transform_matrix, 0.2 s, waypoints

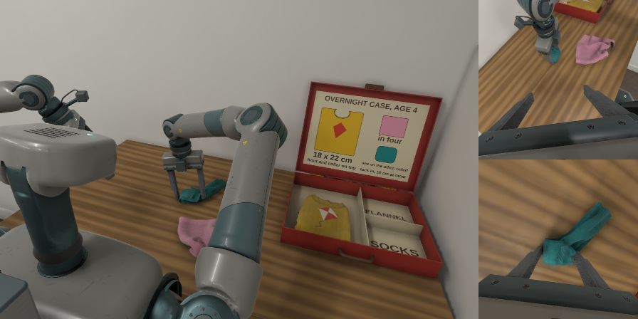R 601 32 19, 3 -14 -99, 23 -96 14, 82. L 446 224 190, 32 -42 -85, -79 -62 1, 128. Base. Camera -207 -337 651, 85 21 -48, 27 -96 6
right matrix: 0.973 0.230 0.030 0.601 0.232 -0.963 -0.141 0.032 -0.003 0.144 -0.990 0.019; gripper: 0.082
left matrix: 0.527 -0.787 0.321 0.446 -0.665 -0.617 -0.420 0.224 0.529 0.008 -0.849 0.190; gripper: 0.128
base: 0.000 0.000 0.000

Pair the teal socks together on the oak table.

right matrix: 0.973 0.230 0.031 0.600 0.232 -0.960 -0.154 0.036 -0.006 0.157 -0.988 0.019; gripper: 0.075
left matrix: 0.527 -0.787 0.321 0.446 -0.665 -0.617 -0.421 0.224 0.529 0.008 -0.848 0.190
